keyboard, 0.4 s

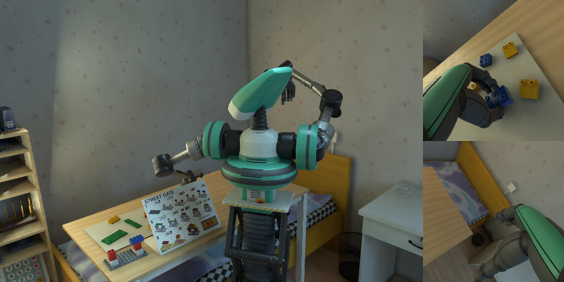R 400 329 1911, 0 100 0, 36 0 93, 96, tips 15 -12 123, 21 106 124, 4 106 125, -13 107 122, -28 104 102. L -219 929 1921, 0 100 1, 72 1 -70, 26, tips 15 -26 124, 24 -67 125, 6 -67 125, -10 -41 57, -21 -41 52. Base. Camera 971, -1 27 96, 100 4 0

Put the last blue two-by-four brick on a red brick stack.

L> a34 r35 s42 e1 x15 thumb 0 1 1 index 0 -1 0 middle -1 0 0
